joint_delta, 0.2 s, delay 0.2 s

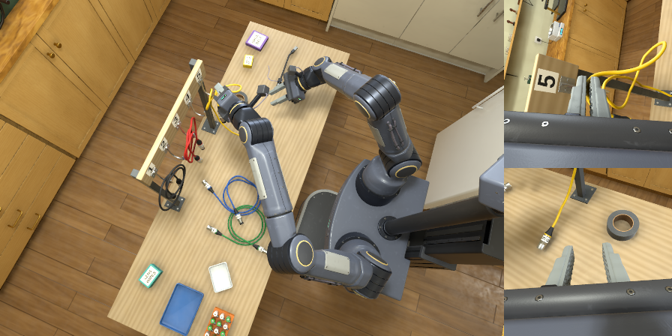R joints -27 39 -70 106 89 59 60, 550 -296 158, 66 39 -64, 50 -86 0, 36. L joints -8 51 55 61 106 -38 -43, 671 -126 415, 73 -56 -40, -53 -8 -85, 5. Torso joints 478. Base. Camera 403 282 1222, 11 -26 -96, -93 -37 -1

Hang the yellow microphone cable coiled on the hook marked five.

L490541513427514489436496
